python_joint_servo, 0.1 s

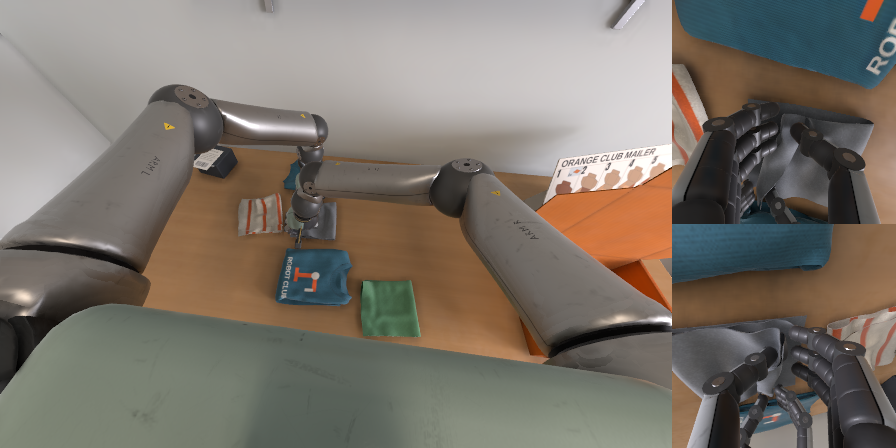R joints 76 -6 -102 75 -58 -23 69, 512 184 860, 25 25 -93, -15 96 22, 13, tips 0 -16 145, 23 14 147, 0 15 146, -23 14 146. L joints 91 12 -126 63 -63 12 -118, 626 174 857, 0 11 -99, 14 -98 -11, 12, tips 0 16 145, 23 -14 146, 0 -14 146, -23 -14 147. Torso joints 799. Base. Head 7 57. Camera 126 10 1512, 53 7 -84, 13 -99 0
right.servo_j([1.323, -0.104, -1.781, 1.311, -1.010, -0.396, 1.206])
right.gripper.move(0.013)
right.move_thumb(0.000, -0.016, 0.145)
right.move_index(0.023, 0.014, 0.147)
right.move_middle(0.000, 0.015, 0.146)
right.move_ring(-0.023, 0.014, 0.146)
left.servo_j([1.586, 0.213, -2.195, 1.105, -1.100, 0.211, -2.052])
left.gripper.move(0.012)
left.move_thumb(0.000, 0.016, 0.145)
left.move_index(0.023, -0.014, 0.146)
left.move_middle(0.000, -0.014, 0.146)
left.move_ring(-0.023, -0.014, 0.147)
torso.move(0.799)
base.move(0.000, 0.000, 0.000)
head.move(0.129, 0.999)

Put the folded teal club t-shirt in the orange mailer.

right.servo_j([1.317, -0.108, -1.777, 1.304, -0.995, -0.394, 1.199])
right.gripper.move(0.017)
right.move_thumb(0.000, -0.018, 0.145)
right.move_index(0.023, 0.017, 0.146)
right.move_middle(0.000, 0.016, 0.146)
right.move_ring(-0.023, 0.016, 0.146)
left.servo_j([1.588, 0.147, -2.230, 1.070, -1.158, 0.193, -2.029])
left.gripper.move(0.017)
left.move_thumb(0.000, 0.017, 0.145)
left.move_index(0.023, -0.016, 0.146)
left.move_middle(0.000, -0.015, 0.146)
left.move_ring(-0.023, -0.015, 0.147)
head.move(0.130, 0.998)
